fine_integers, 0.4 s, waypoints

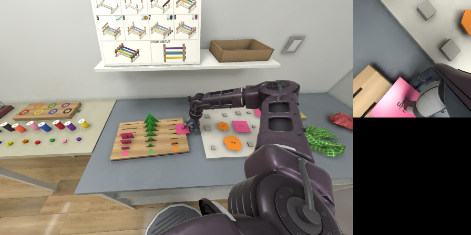R 461 -278 27, 23 63 -74, -25 -69 -67, 7, tips 13 31 103, 19 52 104, 5 49 104, -8 35 50, -18 34 45. Base. Head -28 47. Camera 121 -40 556, 60 -32 -73, -47 -88 0
46093,-27817,2697,-23730,4215,-1663,690,1318,3113,10304,1935,5187,10449,493,4939,10406,-818,3461,5011,-1777,3368,4514,0,0,0,-4893,8188

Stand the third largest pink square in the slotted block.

46104,-27804,3931,-23741,4211,-1667,0,1416,3906,10022,1936,4756,10351,496,4386,10241,-816,3479,4943,-1783,3469,4531,1,3,0,-4909,8191
